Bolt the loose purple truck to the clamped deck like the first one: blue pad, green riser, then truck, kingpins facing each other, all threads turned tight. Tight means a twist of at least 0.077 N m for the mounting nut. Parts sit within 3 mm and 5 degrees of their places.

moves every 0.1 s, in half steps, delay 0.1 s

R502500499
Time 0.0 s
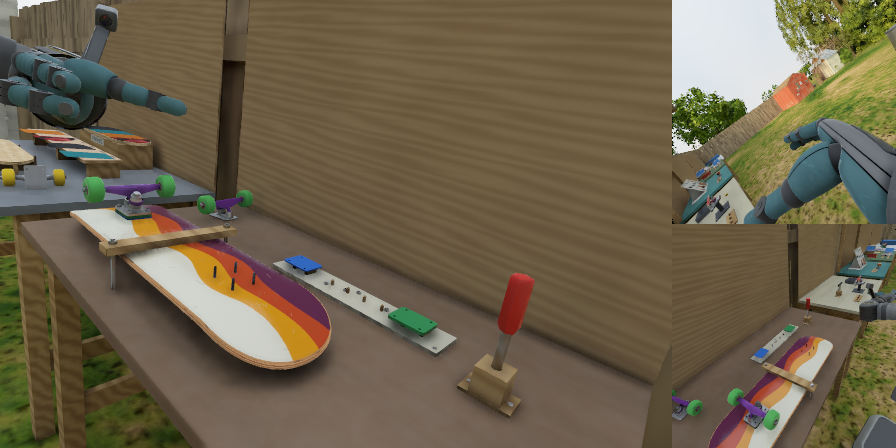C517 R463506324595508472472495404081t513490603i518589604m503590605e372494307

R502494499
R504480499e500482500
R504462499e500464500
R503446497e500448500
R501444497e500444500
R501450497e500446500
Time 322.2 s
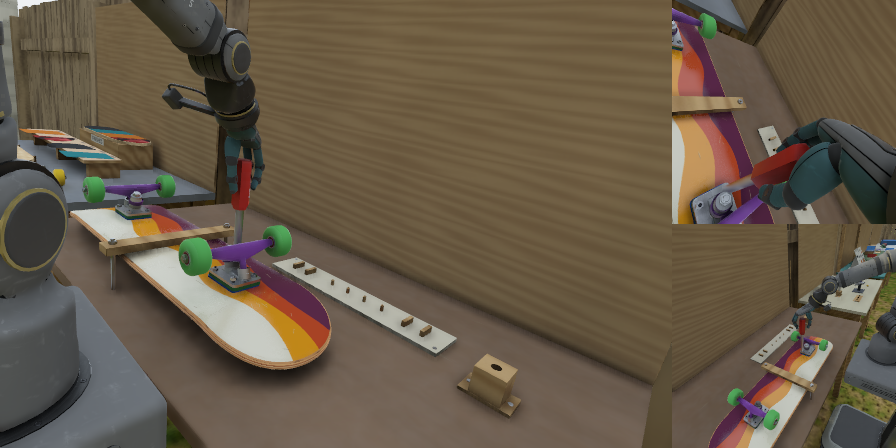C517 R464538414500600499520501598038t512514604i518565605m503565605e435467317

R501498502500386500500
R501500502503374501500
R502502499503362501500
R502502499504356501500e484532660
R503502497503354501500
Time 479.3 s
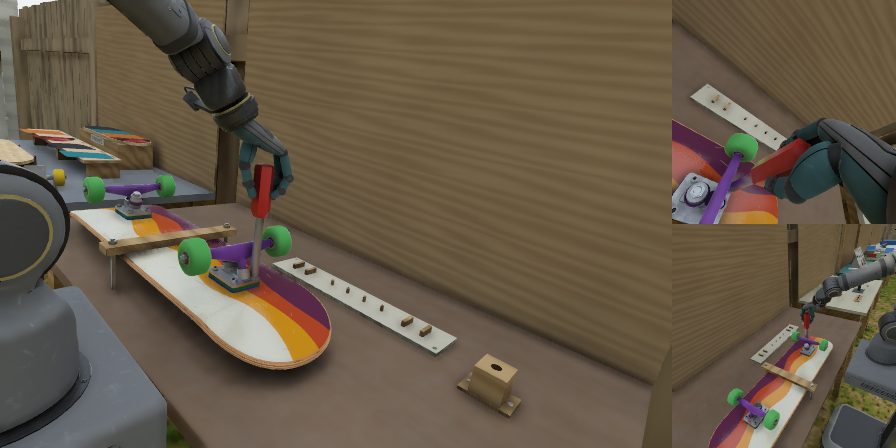C517 R474538404501600500585499552020t511524604i518558605m503556604e428468318

R502500499t507511497i499492498m500498499
R502502499501500502500t499500500i500499500m500499500
R502504499501496502500t500499500i500501500m500501500
R502504499500488500500t501499500i500502500m500502500
R502502499500458500500t502499500i500502500m500503500
R502502499498424501500t502498500i500503500m500504500e520502467
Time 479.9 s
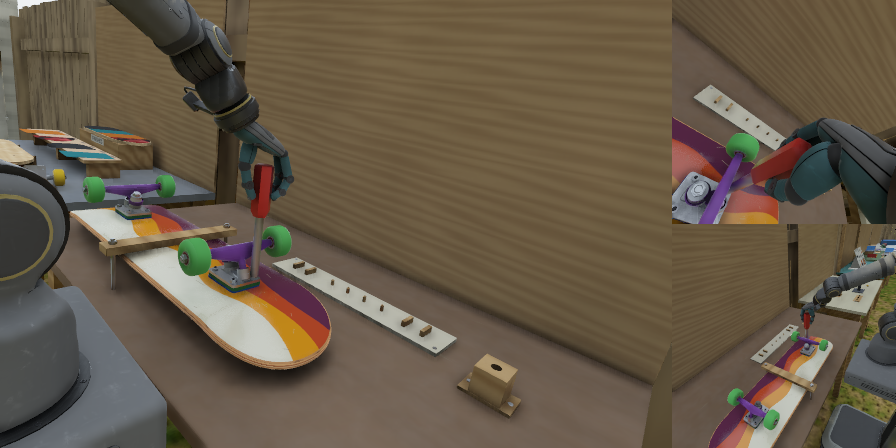C517 R474538404500600500583500556024t510522604i519560605m503557604e428468318

R504498499500420500500t502491500i499507500m500507501
R504498501502446499500t501492500i499505500
Rt501495500i499502500
R503500501500492500500
Rm500501500
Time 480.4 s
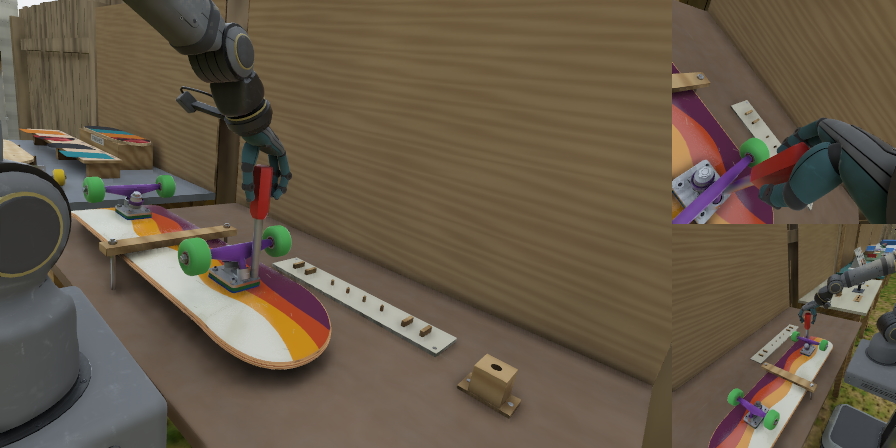C517 R474538404500600501554499584038t512514604i518565605m503564605e431468313

hold
R502500499
hold
Rt500503500i500497500m500497500
Rt500508500i500491500m500492500
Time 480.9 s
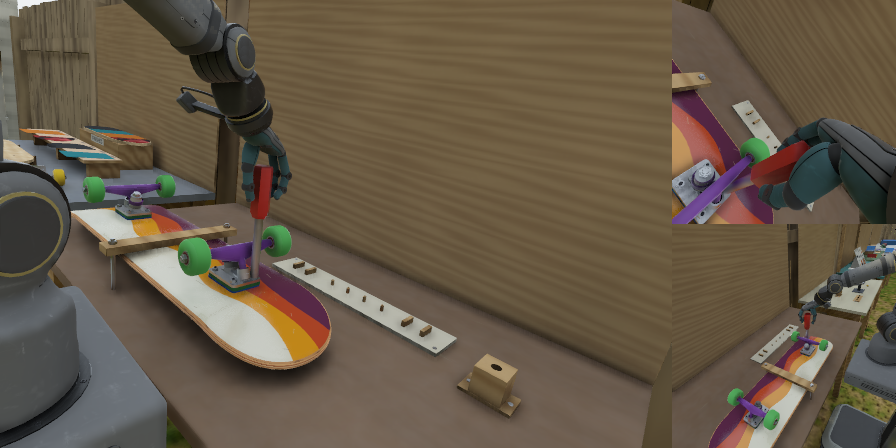C517 R475538404500600500554500584038t512514604i518565605m503565605e431468313

R502500499500502500500t500503500i500498500m500499500
Rt501512498i500493498m500496499
Rt500502500i500496500m500496500
R502498499500502500500t500499500i500498500
R502494499500504500500t500496500i500502500m500496500
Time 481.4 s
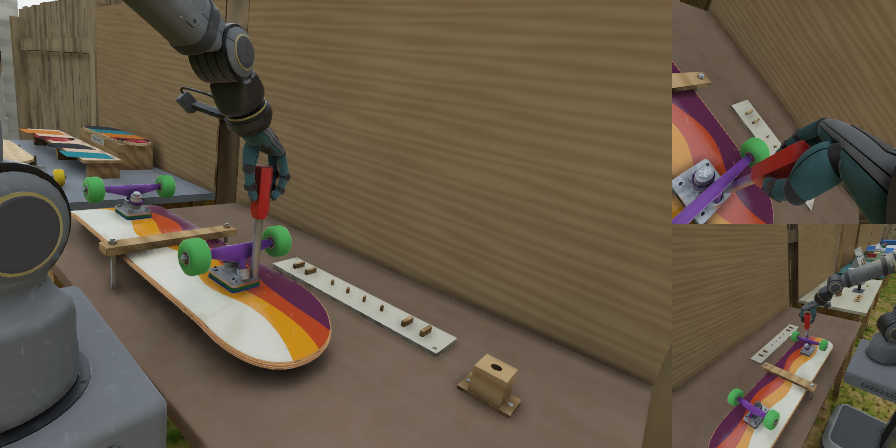C517 R475538404500600500555500584025t513521604i518558605m503558605e431468313

R503496501498512501500t501511498i500495499m500499499
R503496501498522501500t502522494i500487497m500495498
R503500501500538500500t502525492i499484495m500494497
R502500499500554500500i499483494
R502500499500566500500t503523492i499480493m501493498
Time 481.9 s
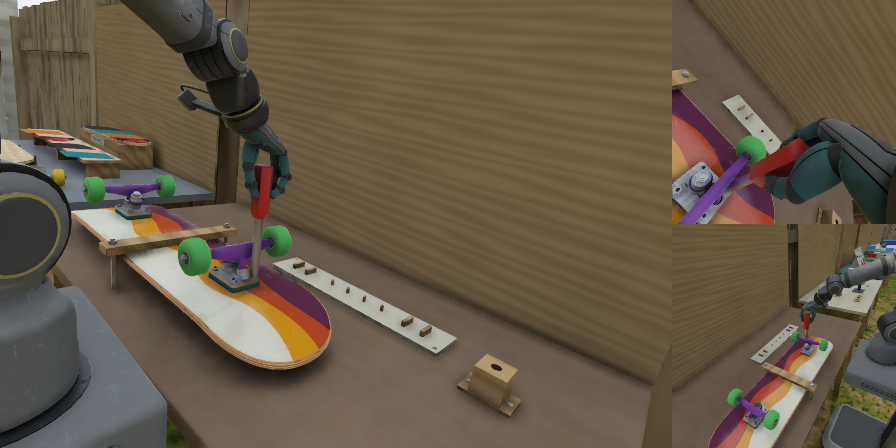C517 R475538404500600500567500574019t512524604i518558605m503554604e430468314

R501498502500566500500t505524491
R503498501502548499500t507524491
R503498501502526499500t509524491i498483494
Rt511522492i498485495m500494498
Rt512519494i497487496m500495498
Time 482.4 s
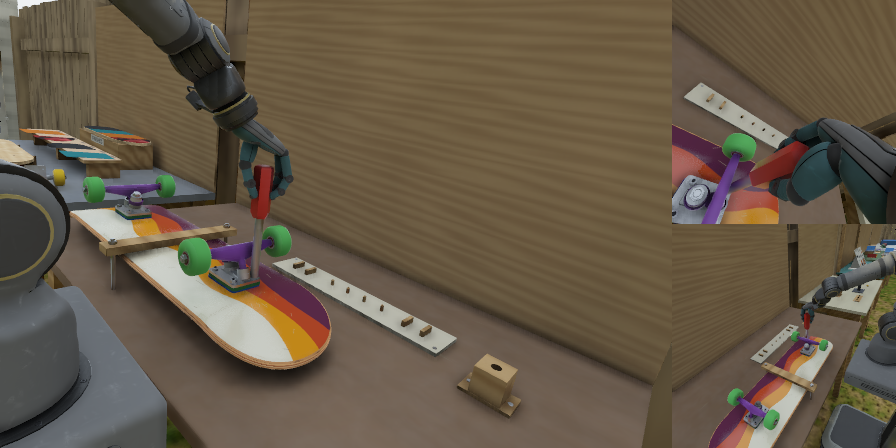C517 R475538404500600500588500547018t506524603i520556605m504554605e428467319

Rt513517495i497489497m499496499
Rt513515496i498490497
R502500499t507508498i499494498m500498499
R502504499500500500500t499500500i501499500m501500500
R502504499498494501500t499499500i500501500m501501500
R502504499498484501500t500499500m501502500
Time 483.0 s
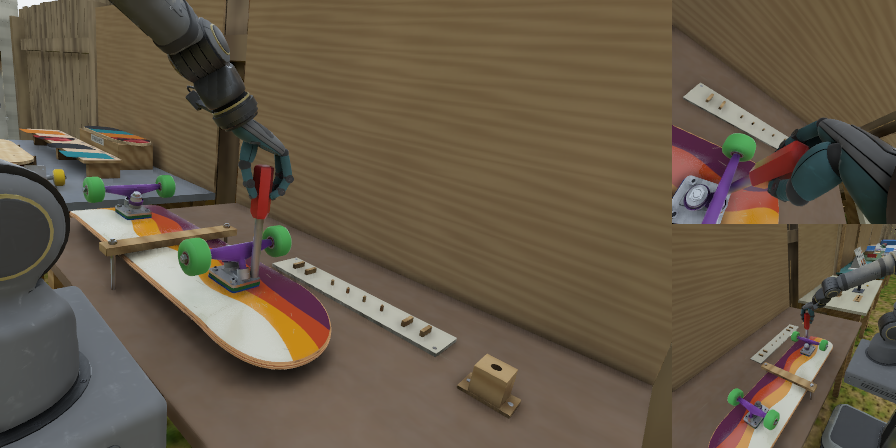C517 R475538404500600501588500547020t506523604i519557605m503555605e428467319

R502504499498460501500t501499500i500502500m500503500
R502502499500430500500t501498500i500503500m500503500
R502500499502412499500t503491500i500508500m500508500e525502462
R504498501502430499500t504492500i499507500
R504498501502460499500t505494501i499503500
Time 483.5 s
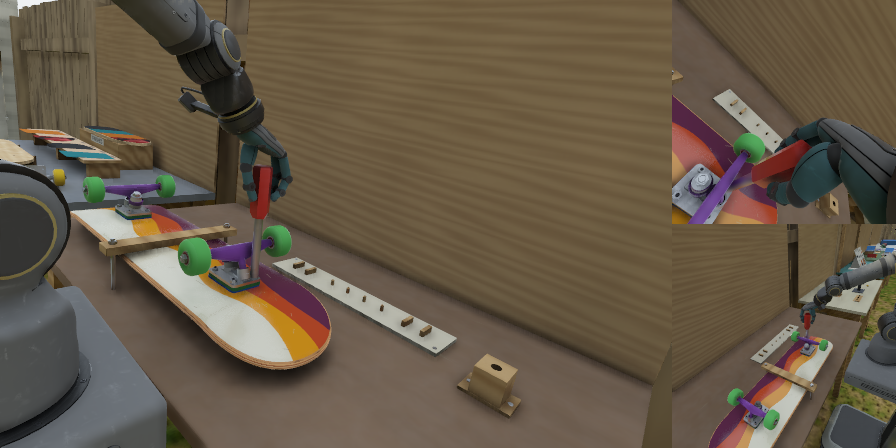C517 R474538404500600499568501574029t507519604i519562605m504560605e429468315

Rt504498501i499500500
Rm499501501
hold
hold
hold
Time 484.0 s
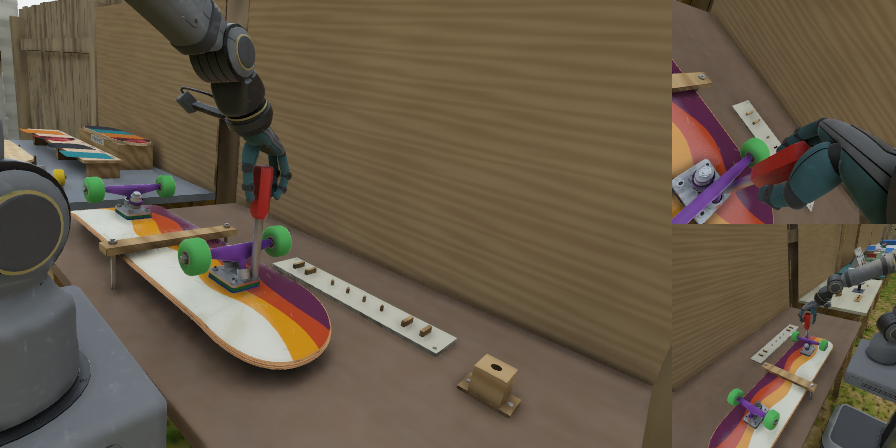C517 R475538404500600500554500584039t512513605i518565605m503565605e432468313

Rt500505500i500496500m500495500
R502500499498502501500t500510500i500490500m500494500
R502502499498504501500t500506500i500495500m500494500
R503500501t500505500i500495500m500494500
R501498502500504500500t501505499i499496499m500498499
R501496502500504500500t502516495i499489497m500496498
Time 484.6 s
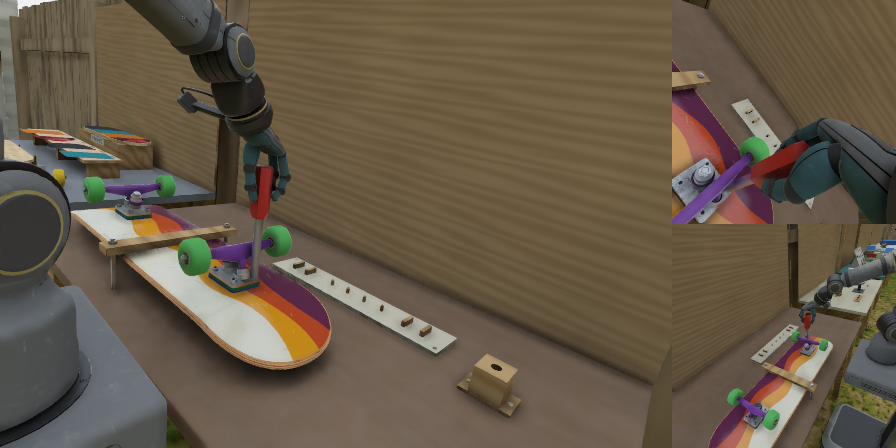C517 R475538404500600500555500584026t512520605i518558606m503558606e432468313

R502496499500506500500t503526490i499483494m500493496
R502496499500512500500t503528489i499481493m501492497
R502498499500530500500i499479492m501492497
R503498501500550500500m501493498
R503498501500564500500t503523491i499481493m500494498
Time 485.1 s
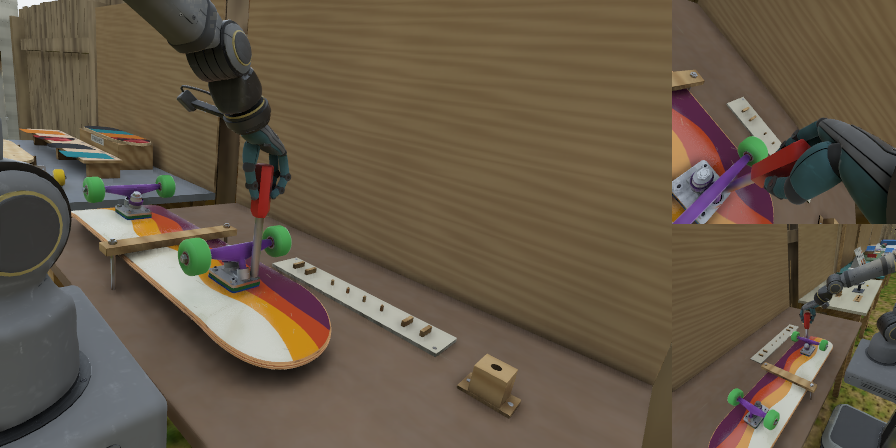C517 R475538404500600500561500579020t512524604i518557605m503555604e431468314

R503498501500566500500t504517495i499486496m500496499
R503498501502548499500t507517495
Rt509518495
R502498499t511518494
R502498499500504500500t512517495i498488497
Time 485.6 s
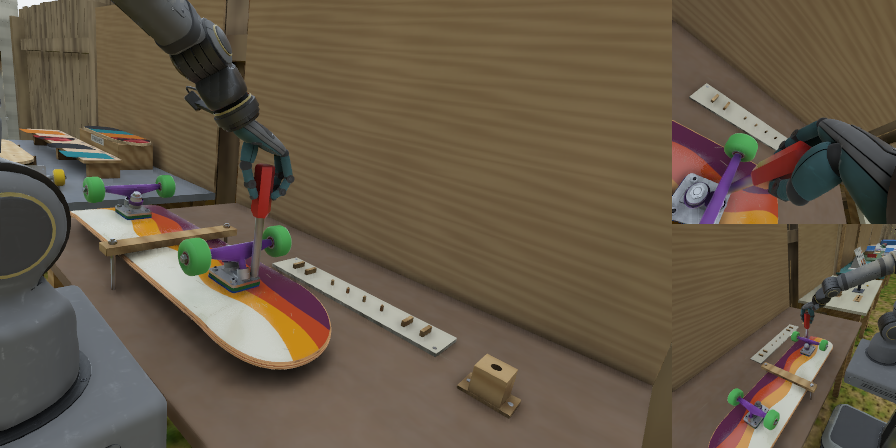C517 R475538405500600500586500551019t506524604i519556605m503555604e429467318

Rt512515496i498489497m500497499
Rt513515496
Rt513514496
R502500499t506507499i499495499m500499500
R502504499501500502500t499500500i500499500m500501500
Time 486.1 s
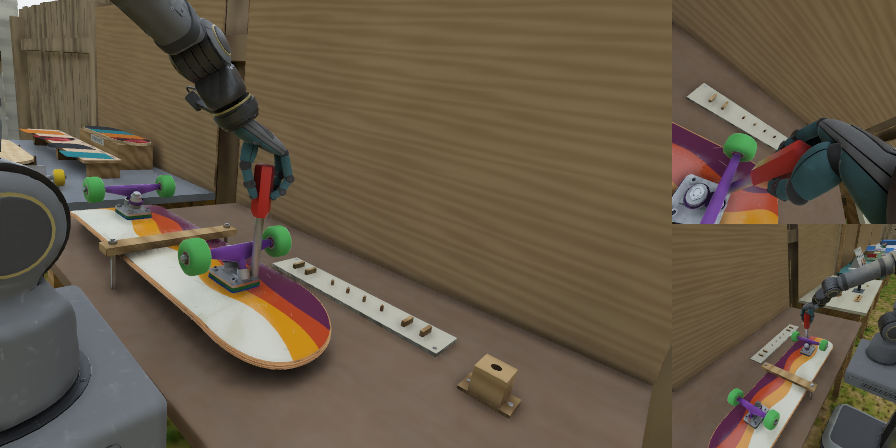C517 R475538405500600500587500550019t507523604i519556605m503555604e429467318

R502504499499496503500t499499500i500501500
R502504499498490501500t500499500i500502500m500502500
R502502499498468501500t501498500i500502500m500503500
R502502499500436500500t501498500i500503500m500504500
R502500499502414499500t503492500i499507499m500508500
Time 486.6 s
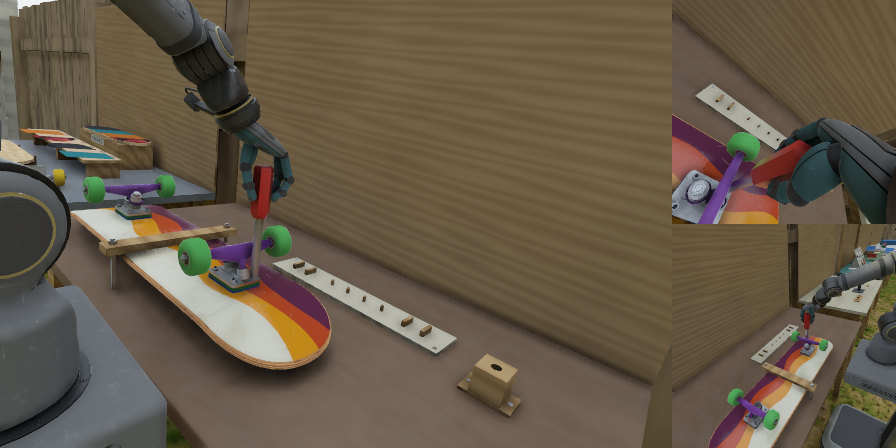C517 R475538405499600499581501559025t506521604i519559606m503558604e429467318

R504498499502432499500t504493501i499506500m500506501
R504498501502462499500t505495501i499504500
hold
hold
hold
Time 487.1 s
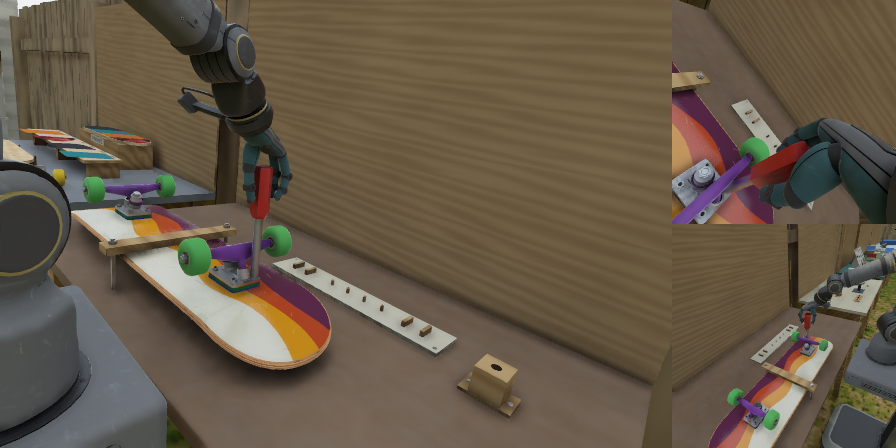C517 R475538405500600500555500584038t512514605i518565606m503564605e431468313

hold
Rt501503500i500499500m500499500
Rt501508500i500493500m500495500
Ri500489500
R502500499500502500500t500506500i500494500m500495500
Rt500505500m500495500
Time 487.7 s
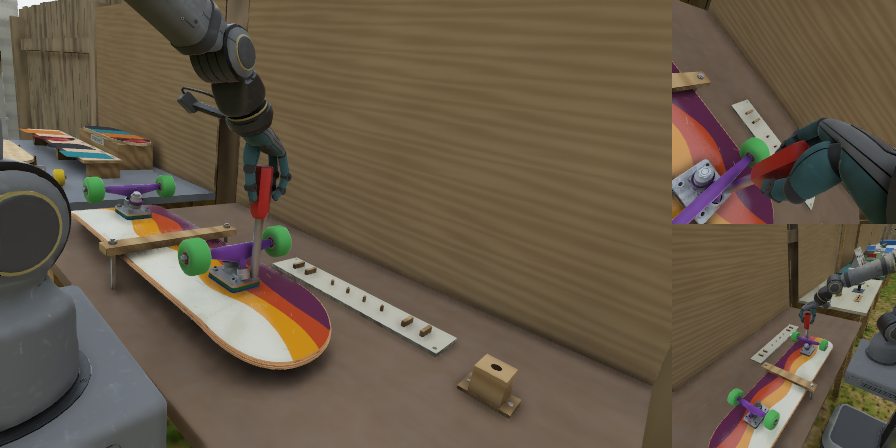C517 R475538405500600500555500584027t513520605i518558606m503560605e431468313

R502496499500504500500t500502499i500497499m500499500
R502494499t501512497i499490498m500498499
R502494499500508500500t502522492i499483495m501494497e503502497
R502496499500516500500t503528489i499480493m501492497
R502498499500534500500
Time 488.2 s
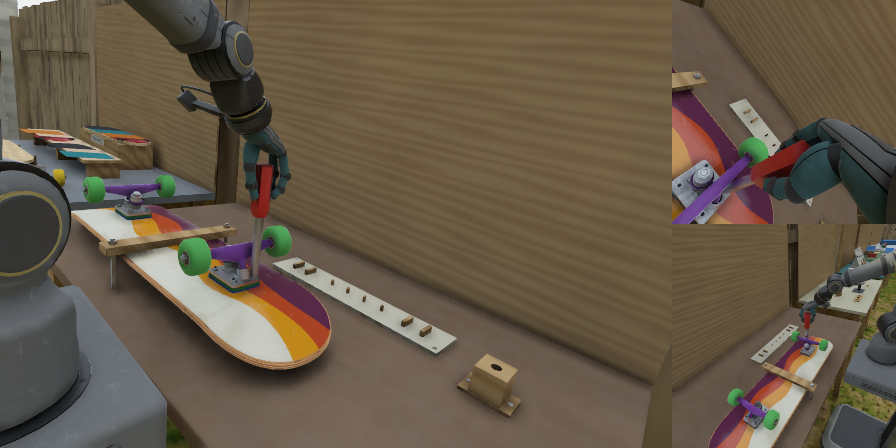C517 R475538404500600500558500582021t512523604i518557606m504556604e431468313

R503498501500552500500i498479493
R501500502498564501500t505523491i498481493m500494498
R503498501500566500500t505521492i498483494m500495498
R502498499500548500500t507517495i499486496m500496499
R502498499t510517495
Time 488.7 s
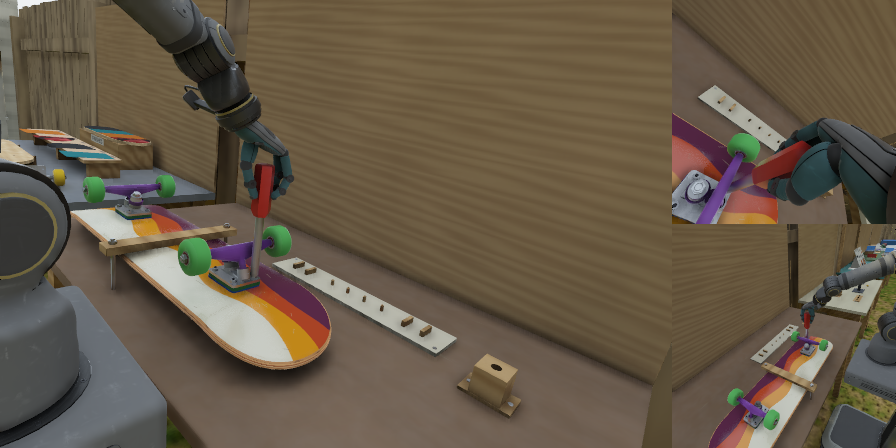C517 R475538405500600500584500554020t507524604i518556605m504556604e429467317

R502498499500510500500t512516496i499488496
Rt512514496m500497499
Rt513513497i498490497m500498499
Rt512512497
R502500499t506506499i499495499m500499500
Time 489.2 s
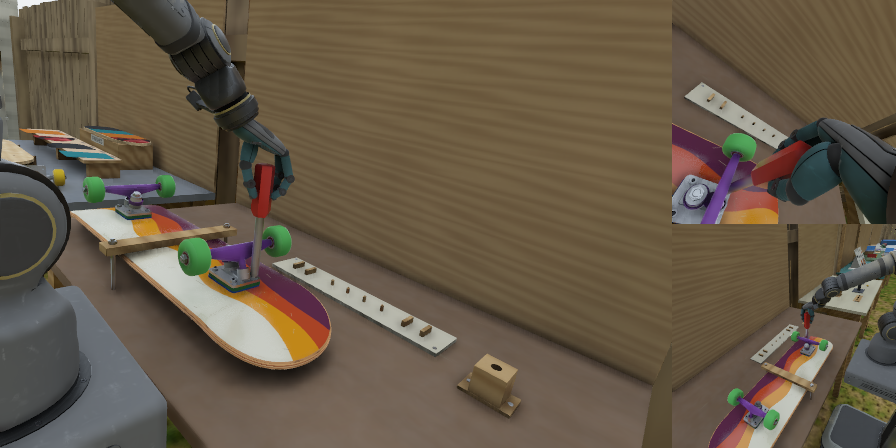C517 R475538404500600500588500548020t508523604i520556605m504556604e429467319

R502504499500500500500t499500500i500499500m500500501
R502504499500496500500t499499500i500501500m500501500
R502504499500488500500t500499500i500501500m500502500
R502502499498466501500t501498500i500502500m500503500
R500502500498432501500t501498500i500502500m500504500
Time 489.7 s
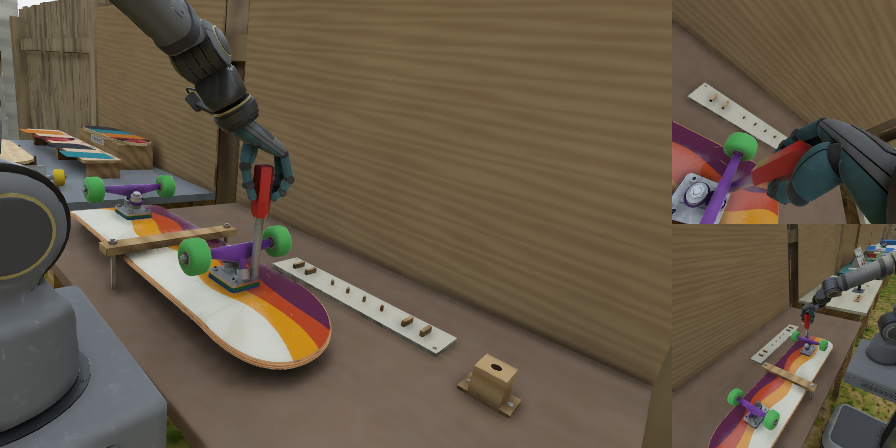C517 R475538404500600500586500552024t506521604i520558606m504557605e429467318

R502500499500412500500t503492500i499508499m500508500
R504498501502430499500t504493500i499507499m500506500
Rt504495501i499505500
Rt503498500i499501500
Rt502500500
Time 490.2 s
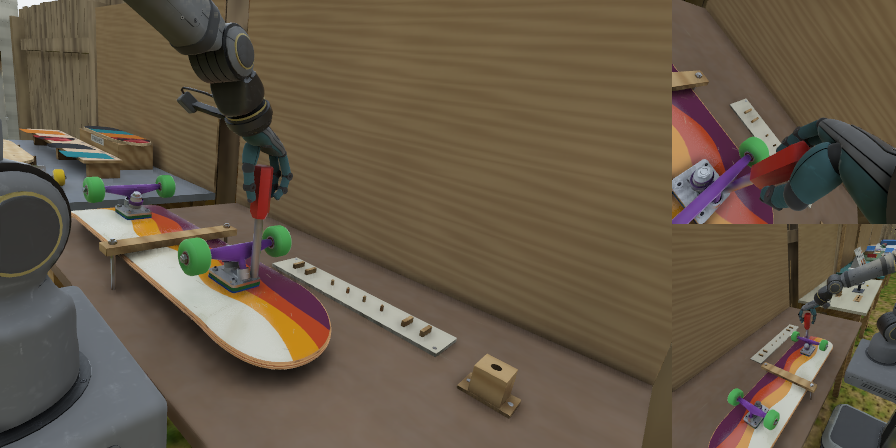C517 R475538404500600500555500583039t511513605i519565605m503564605e431468313

hold
Rt501501500
Rt501507500i500494500m500495500
R500500500t501511500i500490500m500490500
R500500500501502502500t501508499i499496500m500498500
Rt500501500m500499500
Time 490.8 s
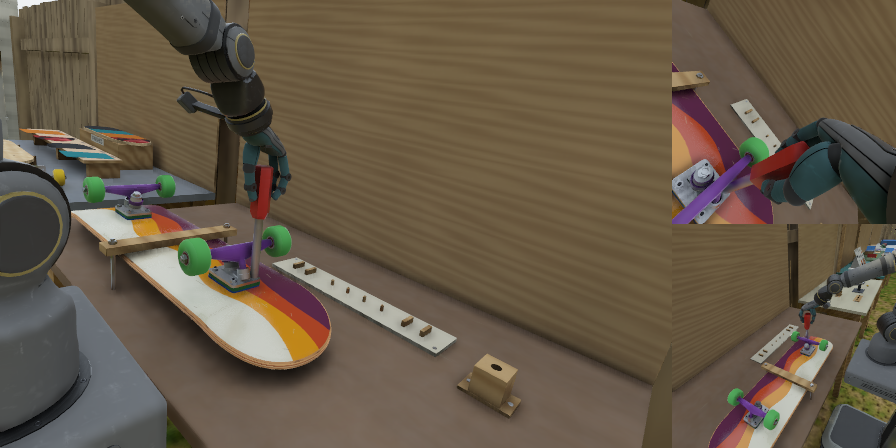C517 R475538405500600500555500583025t513520604i518558605m503558605e431468313

R502498499t500498500m500496500
R502496499500502500500t501509498i500491498m500496499e505500496
R502494499500506500500t502521494i500485496m500493498e503500497
R502496499500512500500t502525491i500484495m500493497
R502498499500526500500t502518494i499487496m500496498
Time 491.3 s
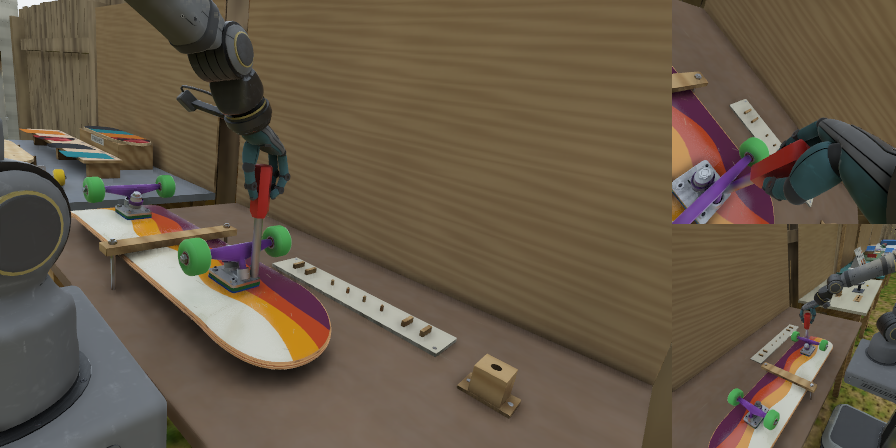C517 R475538404500600500557500582021t513523604i518557605m503555604e432468313

R502498499500544500500t502518494i499486496m500496499
R502498499500560500500
R503498501500568500500t503518494
R503498501500558500500
Rt507518494i498486496
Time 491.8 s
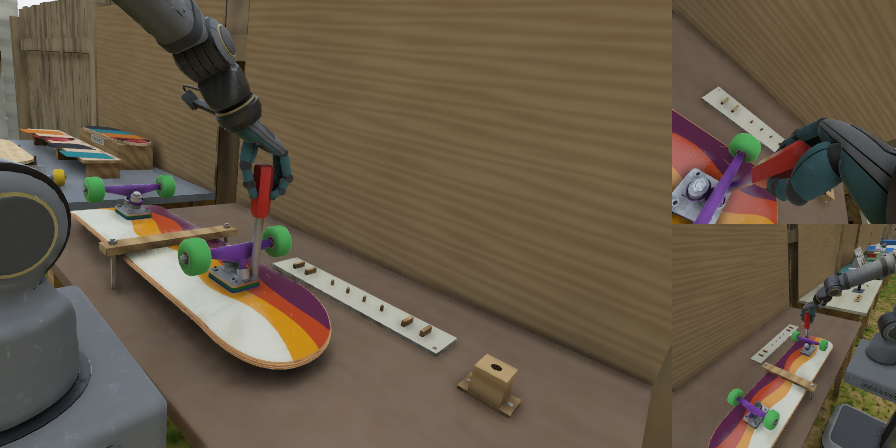C517 R475538404500600500582500557019t508524603i519557605m503555604e429467316

Rt510520493i498485495m501495498
Rt511522493i498484495m501494498
R502498499500502500500t512522492
Rt513522492i498485495
Rt513520493i498486495m500495498
Rt513519494i498487496m500496499
Rt510513497i499491498m500497499
R502502499500500500500t503504500i500497500m500499500
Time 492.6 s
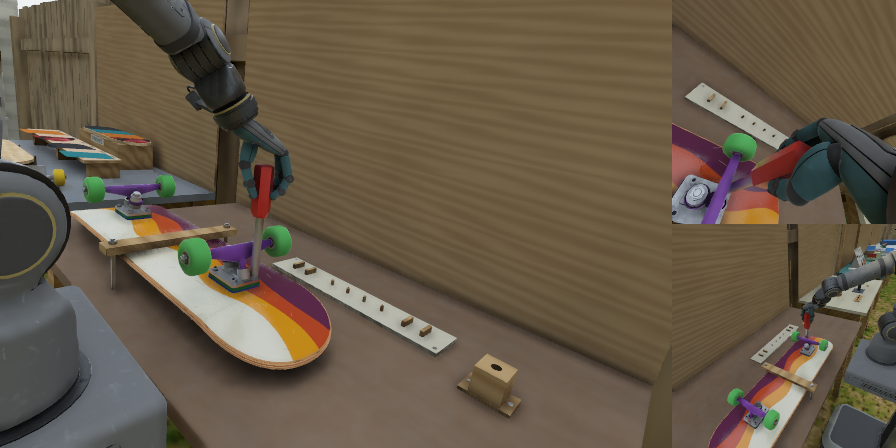C517 R475538404500600500588500548019t507524604i518556605m503555605e429467318

R502504499500498500500t500499500i500501500m500501500
R502504499500492500500
R502504499500478500500t500499500i500502500m500502500
R502502499498446501500t501498500i500502500m500503500
R502502499498414501500t502493500i500506500m500507500e524504464
